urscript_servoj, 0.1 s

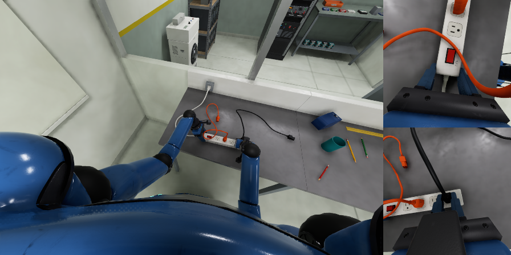R joints 0 -8 115 -3 -67 5, 523 -229 83, 64 -5 -77, -9 -100 -1, 21. L joints -13 23 70 28 -89 98, 553 3 21, -4 -47 -88, -100 9 0, 52. Torso joints 757. Base. Camera 99 12 810, 54 10 -83, 17 -98 0
servoj([0.0080, -0.1407, 2.0082, -0.0483, -1.1740, 0.0895]) # right
rq_move(198) # right
servoj([-0.2208, 0.4010, 1.2141, 0.4824, -1.5493, 1.7102]) # left
rq_move(115) # left
set_torso([0.757])
set_base([0.000, 0.000, 0.0000])

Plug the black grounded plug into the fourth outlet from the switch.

servoj([0.0128, -0.1447, 1.9947, -0.0380, -1.1475, 0.0771]) # right
rq_move(254) # right
servoj([-0.2210, 0.4016, 1.2096, 0.4823, -1.5459, 1.7080]) # left
rq_move(142) # left
set_base([0.000, 0.000, -0.0001])
